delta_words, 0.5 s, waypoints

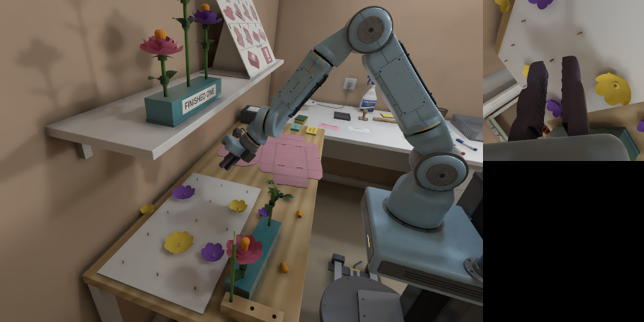R -22 419 697, -64 76 -12, 63 60 49, 14. Base. Camera 535, 3 50 87, 100 -6 0

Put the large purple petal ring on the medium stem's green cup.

R left 66 down 68 away 19 tipnear 10 cw 6 tipleft 5 B500501500
